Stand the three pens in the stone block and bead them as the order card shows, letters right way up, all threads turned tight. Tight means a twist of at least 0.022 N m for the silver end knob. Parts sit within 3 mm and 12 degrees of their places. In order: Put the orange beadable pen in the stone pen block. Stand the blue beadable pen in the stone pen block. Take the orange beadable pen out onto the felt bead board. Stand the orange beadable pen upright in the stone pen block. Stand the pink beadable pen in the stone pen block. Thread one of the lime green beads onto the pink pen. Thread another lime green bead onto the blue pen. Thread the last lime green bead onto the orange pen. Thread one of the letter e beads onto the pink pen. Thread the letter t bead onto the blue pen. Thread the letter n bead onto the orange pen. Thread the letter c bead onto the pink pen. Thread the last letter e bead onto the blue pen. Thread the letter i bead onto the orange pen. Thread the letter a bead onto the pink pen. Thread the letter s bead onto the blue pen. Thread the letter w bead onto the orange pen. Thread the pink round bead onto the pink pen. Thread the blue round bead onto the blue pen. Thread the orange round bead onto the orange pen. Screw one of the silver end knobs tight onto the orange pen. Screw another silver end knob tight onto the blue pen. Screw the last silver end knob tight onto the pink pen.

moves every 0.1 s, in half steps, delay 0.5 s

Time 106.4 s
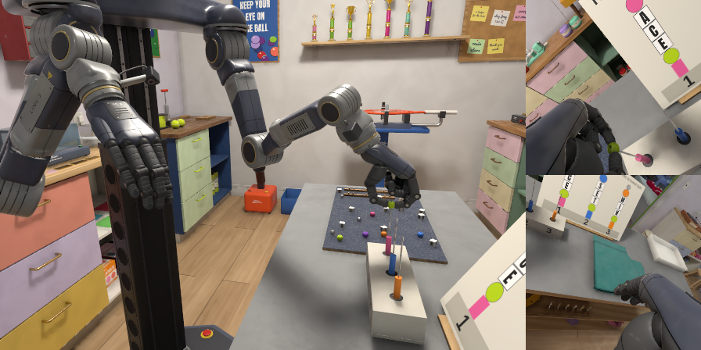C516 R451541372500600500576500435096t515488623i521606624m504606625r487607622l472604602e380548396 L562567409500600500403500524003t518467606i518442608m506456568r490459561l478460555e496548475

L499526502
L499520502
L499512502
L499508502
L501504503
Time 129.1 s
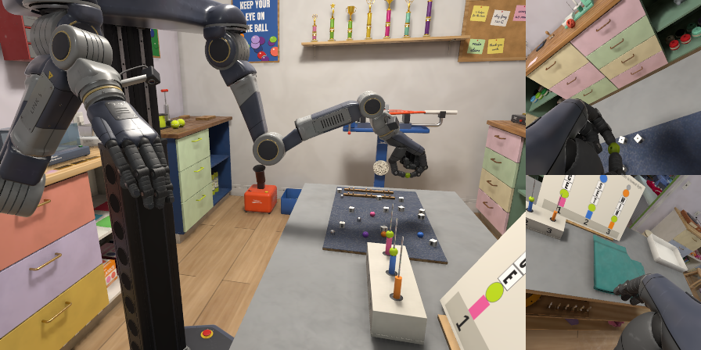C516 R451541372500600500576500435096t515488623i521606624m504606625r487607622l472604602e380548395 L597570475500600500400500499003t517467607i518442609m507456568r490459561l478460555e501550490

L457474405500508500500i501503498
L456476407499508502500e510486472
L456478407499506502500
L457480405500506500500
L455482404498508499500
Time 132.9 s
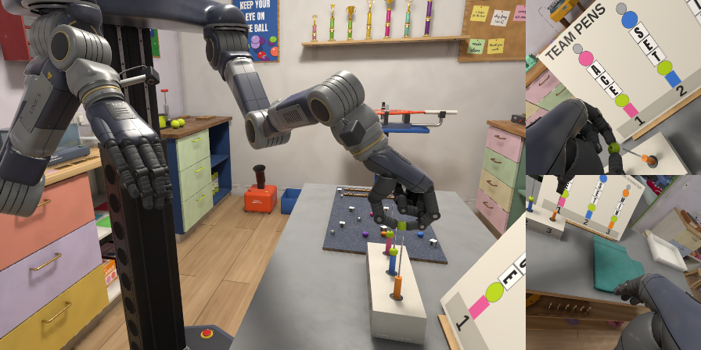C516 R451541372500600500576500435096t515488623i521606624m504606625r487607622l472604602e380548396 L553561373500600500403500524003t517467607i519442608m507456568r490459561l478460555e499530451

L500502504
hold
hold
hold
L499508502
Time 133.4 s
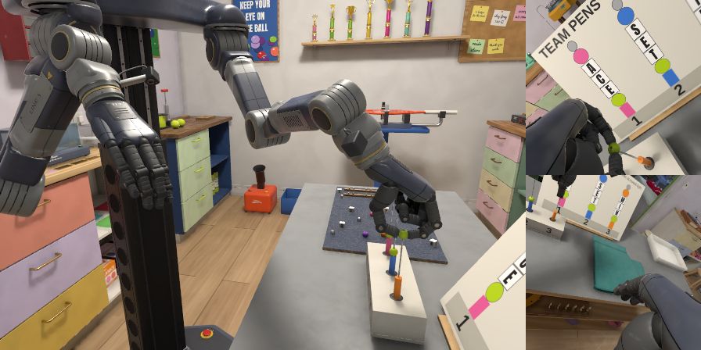C516 R451541372500600500576500435096t515488623i521606624m504606625r487607622l472604602e380548396 L553564372500600500403500524003t517467607i519442608m507456568r490459561l478460555e499529451

L499520502
L500532504
L500538504
L500542504
L499542502
L499536502
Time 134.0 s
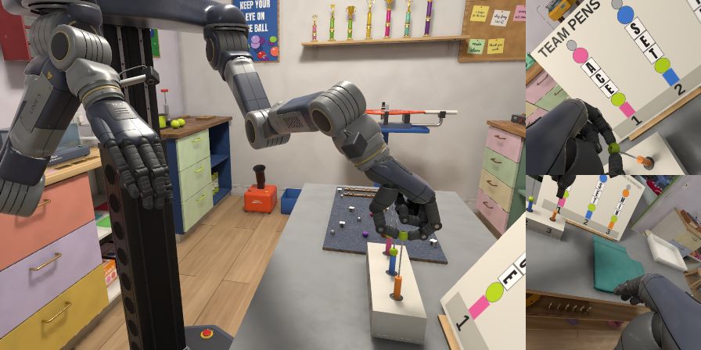C516 R451541372500600500576500435096t515488623i521606624m504606625r487607622l472604602e380548396 L553565372500600500403500524003t517467607i519442608m507456568r490459561l478460555e499530451

L498528504
L498518504
L498512504
hold
L501502503
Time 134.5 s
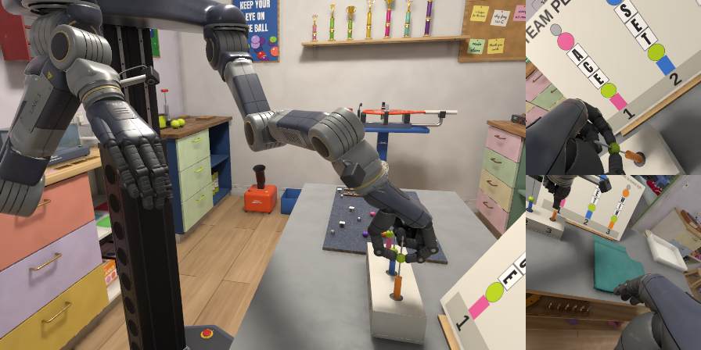C516 R451541372500600500576500435096t515488623i521606624m504606625r487607622l472604602e380548396 L554576372500600500403500524003t517467607i519442608m507456568r490459561l478460555e498531452

hold
hold
hold
Lt501499500i499501501
Lt502505507i498492510m500500501
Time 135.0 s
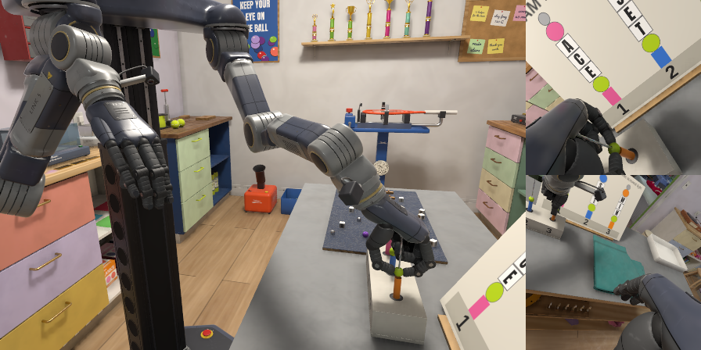C516 R451541372500600500576500435096t515488623i521606624m504606625r487607622l472604602e380548396 L553581372500600500403500524003t517467607i519442608m507456568r490459561l478460555e498532452

Lt500521516i496473517m500500502r500500502l501500501
Lt497537516i496461513r500501503l500500502
Lt499533508i499468504m500500505r500502503
Lt498522500i501484499r500501503l500500502
Lt498510498i501492498
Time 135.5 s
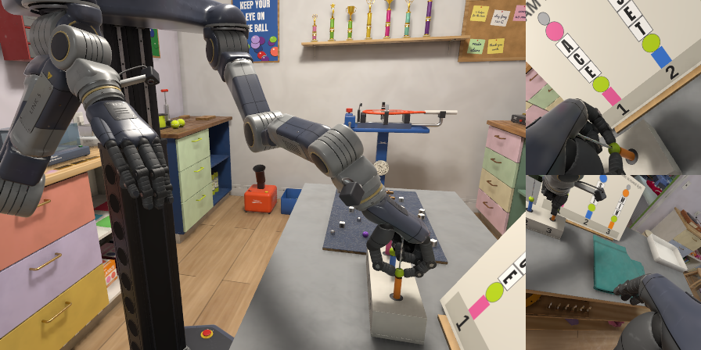C516 R451541372500600500576500435096t515488623i521606624m504606625r487607622l472604602e380548396 L553581372500600500403500524004t518468607i518441610m507456568r490459561l478460555e498532452

hold
Lr500500501l500500501
L498490504t500492501i500508501l501501502
L498476504t500489501i500512501
L499456502t500486501i500510500
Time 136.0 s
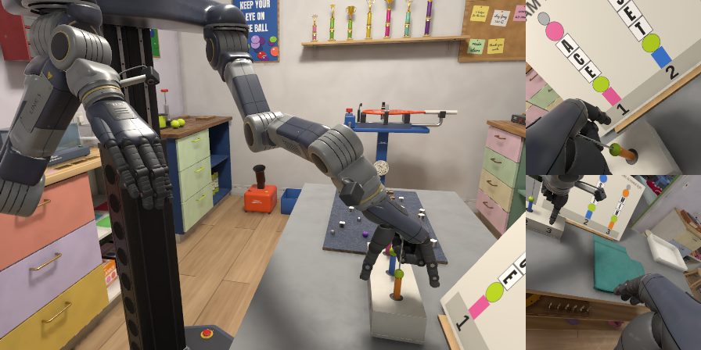C516 R451541372500600500576500435096t515488623i521606624m504606625r487607622l472604602e380548396 L553581372500600500403500524067t516509624i515398625m507457574r490460565l478460558e498532452

L501434503t500488500
L501416507t500489500i500507499
L502404513t500489500i500510500
L509410534t500489500i500511500
L518436568500498500500t500490500i500512500
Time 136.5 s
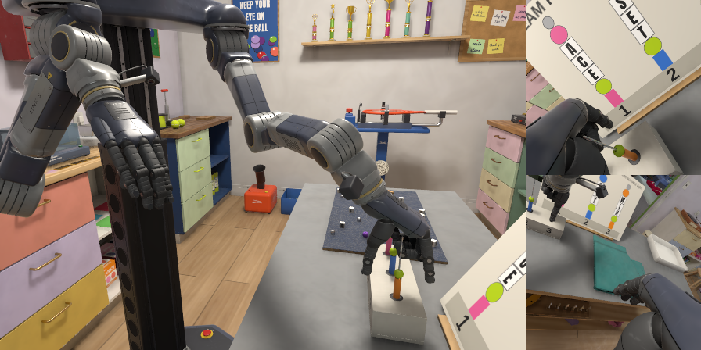C516 R451541372500600500576500435096t515488623i521606624m504606625r487607622l472604602e380548396 L553578372500600500403500524055t515502625i515408627m507457574r490460566l479461560e498532453

L523468593500496500500t500491500i500512500
L527490604502496501500t500491500i500506500
L529502608502496501500t500497500i500506500
L529508608500494500500t500496500
L528512605500494500500t500497499i500505499l500500499
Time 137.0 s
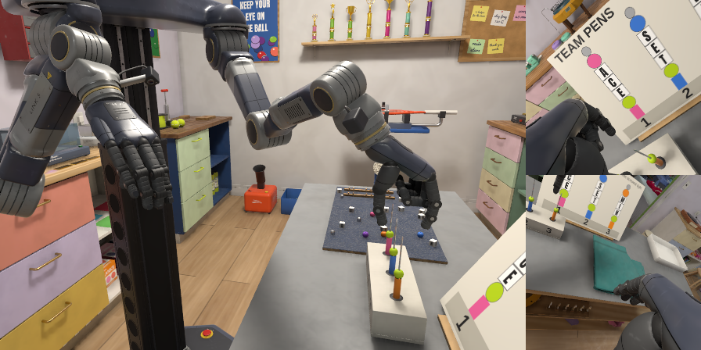C516 R451542372500600500576500435096t515488623i521606624m504606625r487607622l472604602e380548396 L555555377500600500403500524030t515484625i515422626m507457574r490460566l479461560e500530452

L527512604502496501500t500495499i500506499m500500497r500499498l500500498
L527514604502496501500t500499500i500500499m499500500r500499500l500501500
L527518604500496500500i500498500l500500501
L527520604500496500500m500500502r500500501
L528520602500494500500
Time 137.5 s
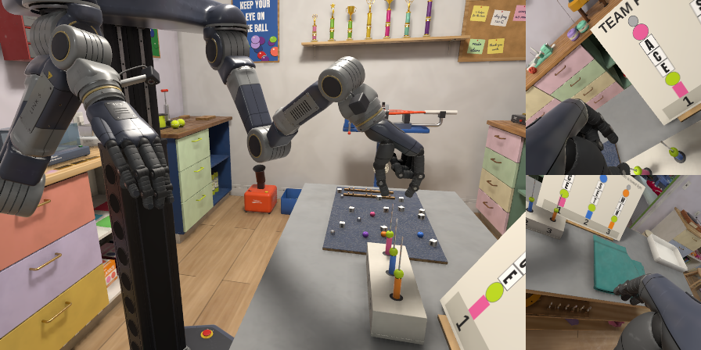C516 R451541372500600500576500435096t515488623i521606624m504606625r487607622l472604602e380548396 L562554405500600499402500519015t515475625i515433626m507457574r490460566l479461560e500542466

L528522602
L528524602502496501500
L526526602502494501500
L526528602
L526528602501496498500
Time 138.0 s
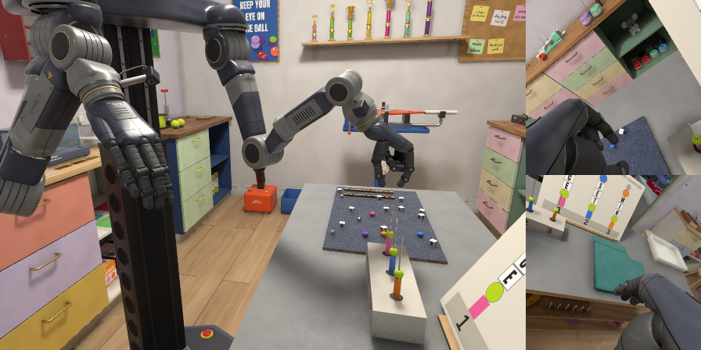C516 R451541372500600500576500435096t515488623i521606624m504606625r487607622l472604602e380548396 L570559433500600499401500515013t515473624i515434625m506457574r490460566l478461560e496550481

L526528602501494498500
L526528602500494500500
L526528602500496500500
L526528602500496500500
L526528602500494500500
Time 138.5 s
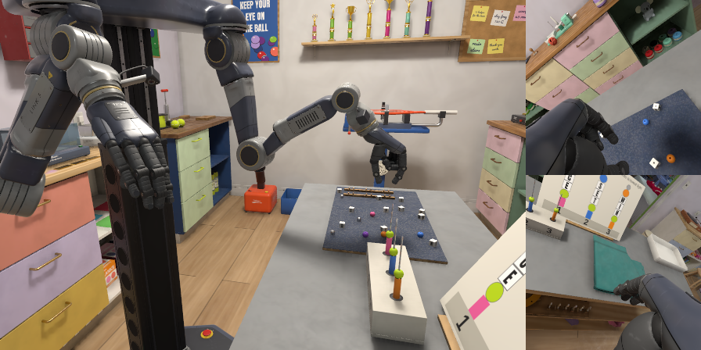C516 R451541372500600500576500435096t515488623i521606624m504606625r487607622l472604602e380548396 L577566461499600500401499511013t515473625i515434625m507457574r490460566l478461560e491554491

L525528599
L525530599501496498500
L524534592501494498500
L519540580
L513546561501496498500
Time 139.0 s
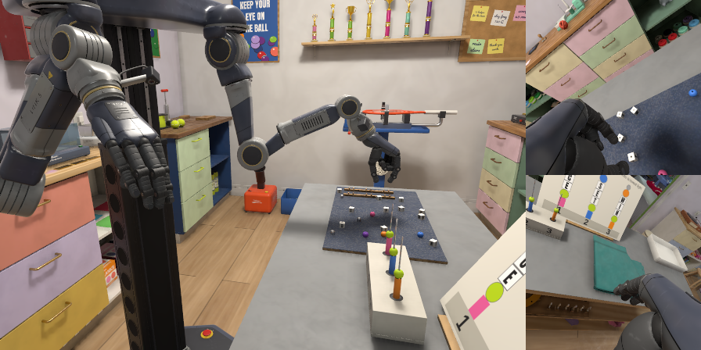C516 R451541372500600500576500435096t515488623i521606624m504606625r487607622l472604602e380548396 L585574489499600500400499507013t515473625i515434625m507457574r490460566l478461560e489555495

L509546543
L506536528500498500500
L503524515500498500500
L501516507
L498508504
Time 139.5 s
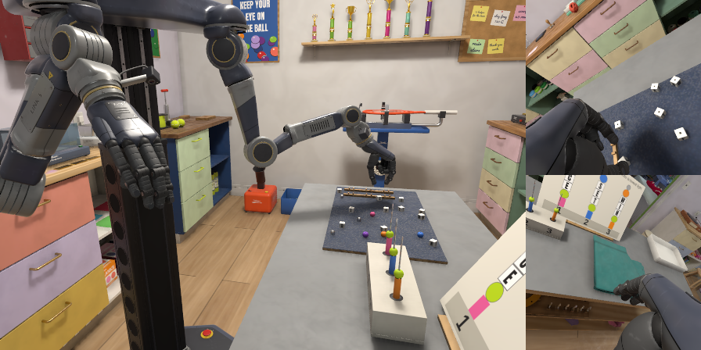C516 R451541372500600500576500435096t515488623i521606624m504606625r487607622l472604602e380548396 L591584513500600500400500503013t515473625i515434625m507457574r490460566l478461560e493554498

L497502501
hold
hold
hold
hold
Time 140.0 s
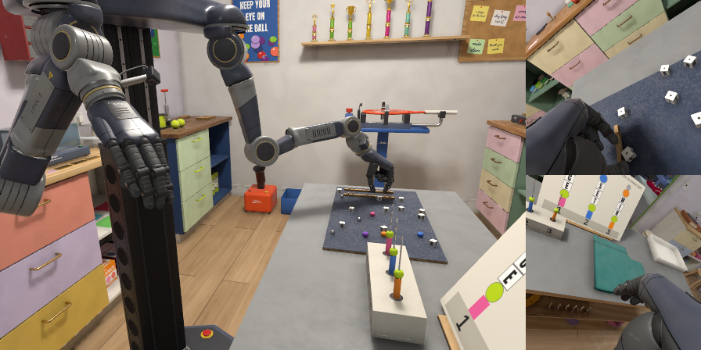C516 R451541372500600500576500435096t515488623i521606624m504606625r487607622l472604602e380548396 L593593519499600500400499501013t515473625i515434625m507457574r490460566l478461560e494554499

hold
L498500499
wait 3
L498504499t500498499
L499512497m500500499r500500499l501500499
L499518497t500498500l501500500
L499518497l500500499
L498516499m500500499r500500499l500500499
L497510501
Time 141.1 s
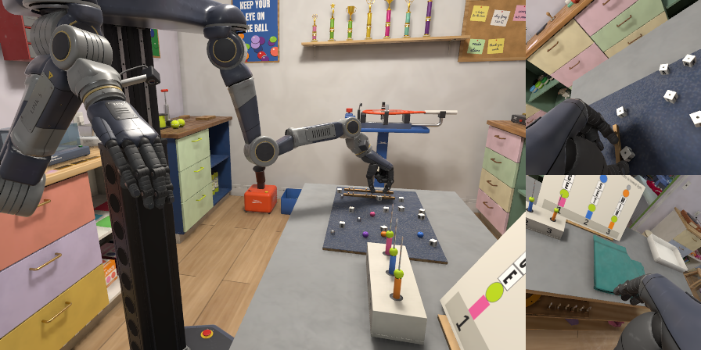C516 R451541372500600500576500435096t515488623i521606624m504606625r487607622l472604602e380548395 L593593519500600500400500501013t515473624i515434625m507457574r490460566l478461560e494554499

L497504501
hold
Lm500500499
Lt500497500i500502500m500500501r500500501l500500501
Lt500496500i500503500
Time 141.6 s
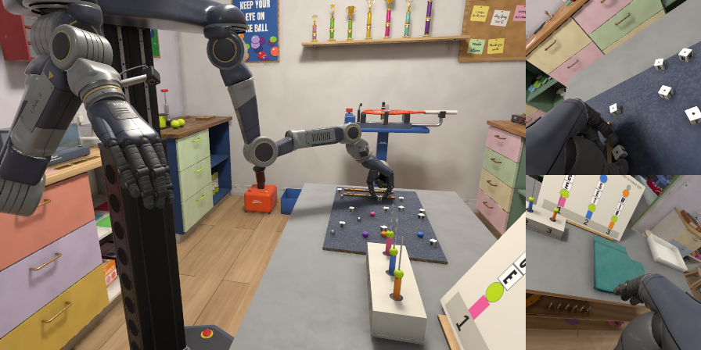C516 R451541372500600500576500435096t515488623i521606624m504606625r487607622l472604602e380548395 L593598518500600500400500501010t515471624i515434625m507456573r490460565l479461559e493554499

Lt500496500i500503500r500500501
Lt500496500i500503500
Lt500496500i500503500
Lt500496500i500504500
Lt500499500i500501500
Lm500500499r500500499
Lt500500499l501500499
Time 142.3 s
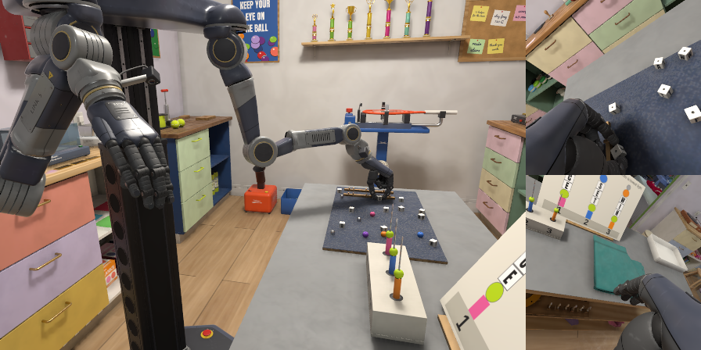C516 R451541372500600500576500435096t515488623i521606624m504606625r487607622l472604602e380548395 L593598518500600500400500501006t515467624i515436625m507457574r490460566l478461559e493554499

hold
Lr500500499
Lt500498500
hold
L499496502
L499484502i500501500
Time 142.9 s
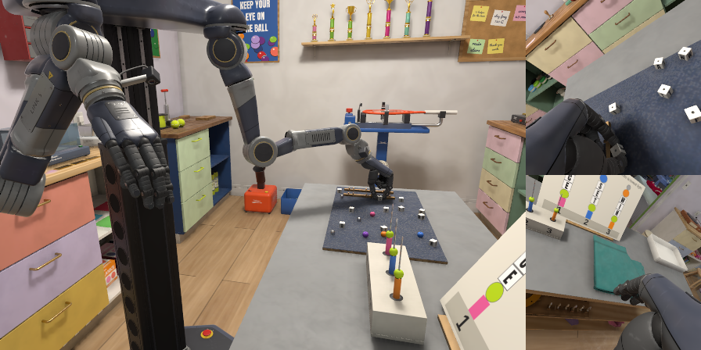C516 R451541372500600500576500435096t515488623i521606624m504606625r487607622l472604602e380548395 L593598518500600500400500501003t515465625i515438625m507456573r490460565l479461559e493554499

L498468499
L497448494500504500500
L493432483
L486426461500504500500
L481428438500506500500
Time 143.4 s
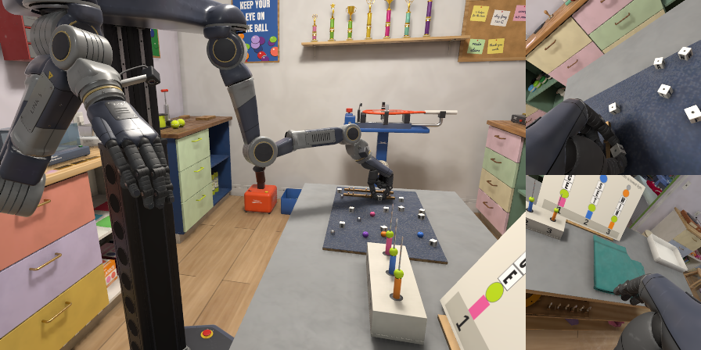C516 R451541372500600500576500435096t515488623i521606624m504606625r487607622l472604602e380548395 L593598518500600500400500501003t515465624i515438625m507456573r490460564l479461558e493554499

L476436422500506500500
L471446413500506500500
L470454410499506502500
L470456410499506502500
L471458408i500502499
